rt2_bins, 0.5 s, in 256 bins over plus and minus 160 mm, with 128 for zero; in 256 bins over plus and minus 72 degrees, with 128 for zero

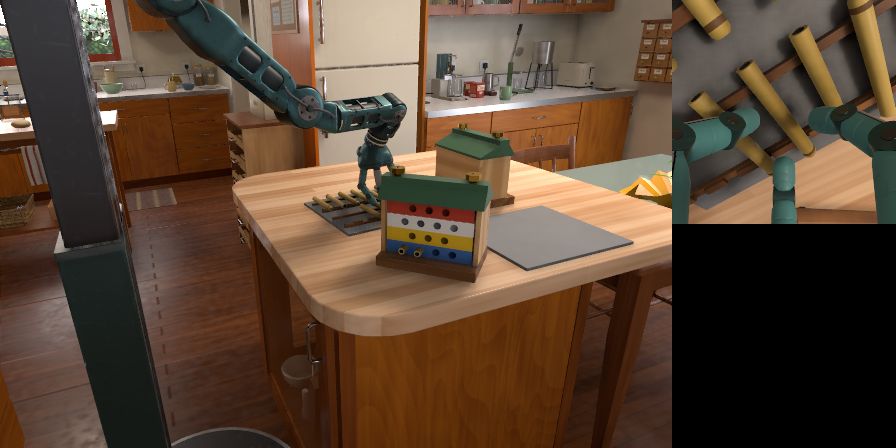R 573 108 959, 11 -19 -98, 53 -82 22, 42, tips 0 -30 153, 26 15 153, -25 15 153. Base. Camera -23 -971 1377, 36 86 -37, 92 -40 -3

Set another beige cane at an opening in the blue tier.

0 128 127 114 128 128 128 214 128 131 128 125 127 128 130 127 128 128 128 128
